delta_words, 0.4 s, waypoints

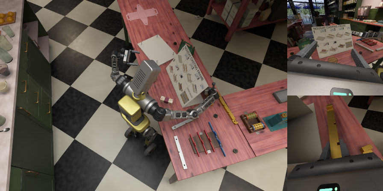R 561 1563 959, -10 62 78, 99 0 13, 28. L -98 1266 1096, 98 11 -13, -16 23 -96, 110. Base. Camera 2547, -3 87 49, 100 3 0

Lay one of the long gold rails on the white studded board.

R right 13 up 147 near 15 tipnear 1 close 28 L left 1 tipaway 0 B500500500
